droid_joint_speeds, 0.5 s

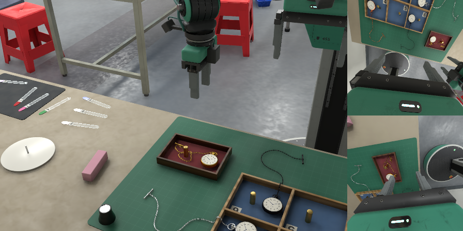R joints -43 128 38 110 112 -70 -46, 540 -341 157, 1 0 -100, -100 5 -1, 60. L joints 111 2 -89 70 110 -98 70, 591 -96 301, 0 0 -100, 0 -100 0, 110. Torso joints 550. Camera 1329 -54 650, -75 -35 -57, -39 92 -5

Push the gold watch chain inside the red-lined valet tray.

[0.02, -0.01, 0.00, 0.02, 0.00, -0.01, 0.01, 0.45, 0.00, 0.00, 0.00, 0.00, 0.00, 0.00, 0.00, 0.00, 0.000]
